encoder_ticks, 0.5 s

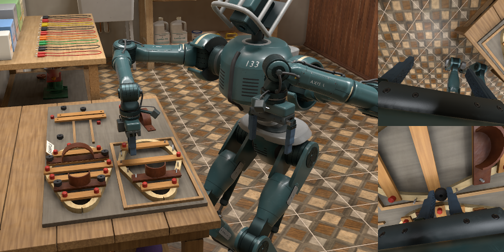R joints 97 39 -104 99 -86 79 -93, 470 -162 96, 0 1 -100, 47 88 0, 24. L joints 118 71 -93 111 107 -108 42, 380 342 274, 0 0 -100, 0 -100 0, 110. Torso joints 255. Base. Camera 1371 1055 855, -63 -66 -41, -72 69 0
3152,2487,865,3175,1073,2952,994,24,3385,2861,987,3306,3262,820,2521,110,255,0,0,2048

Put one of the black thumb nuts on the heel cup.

3103,2282,895,2940,1084,2958,718,0,3385,2860,988,3306,3263,820,2522,110,255,0,0,2048
